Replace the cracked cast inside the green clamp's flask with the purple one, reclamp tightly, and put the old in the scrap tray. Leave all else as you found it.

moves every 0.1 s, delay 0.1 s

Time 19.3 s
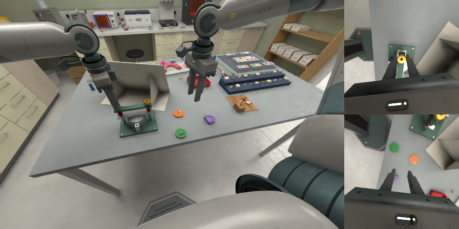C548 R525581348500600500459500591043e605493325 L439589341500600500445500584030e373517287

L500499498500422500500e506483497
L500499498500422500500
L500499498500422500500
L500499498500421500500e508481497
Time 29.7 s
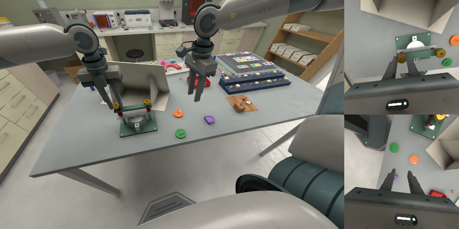C548 R525581348500600500459500591043e605493325 L439589341500600500594500533031e372524289

L500499498500422500500
L500499498500422500500
L500499498500421500500e504484497
L500499499500421500500
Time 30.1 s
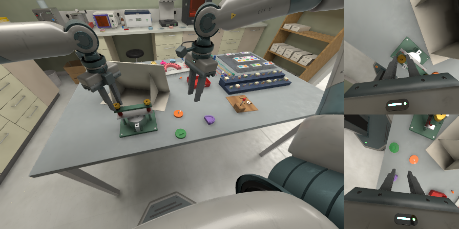C548 R525581348500600500459500591043e605493325 L439589341500600500537500593031e372519287

L500499499500422500500
L500499499500422500500e506483497
L500499499500422500500
L500499498500422500500e508480497
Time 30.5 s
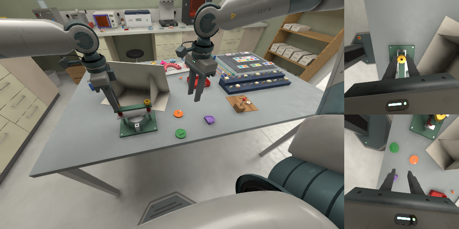C548 R525581348500600500459500591043e605493325 L439589341500600500455500589031e374514286

L500499498500421500500
L500499498500420500500e509480497
L500499498500419500500
L500499498500418500500e511479497
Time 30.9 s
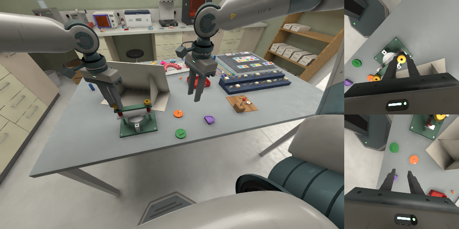C548 R525581348500600500459500591043e605493325 L439589341500600500403500523031e376507285

L500499498500418500500
L500499498500418500500e514476496
L500499498500418500500
L500498498500418500500e518474496
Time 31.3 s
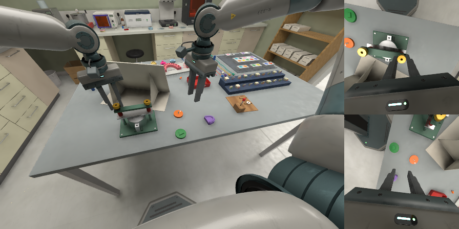C548 R525581348500600500459500591043e605493325 L439589341500600500421500439031e379500283

L500497498500418500500
L500497498500418500500e522472495
L500496498500429500500
L500496499500452500500
